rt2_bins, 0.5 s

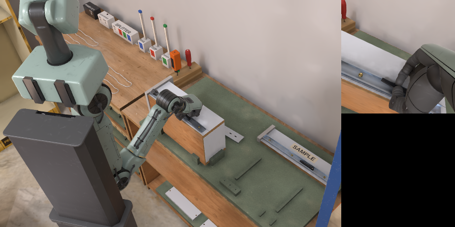R 453 -166 1012, 12 20 -97, 81 -59 -2, 0, tips 23 43 129, 25 65 130, 8 53 78, -14 51 69. Base. Camera -665 -580 2252, 64 28 -71, 27 -95 -13

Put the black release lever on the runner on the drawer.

0 128 128 123 128 128 128 254 128 128 128 128 128 128 128 128 128 128 128 128 128 128 128
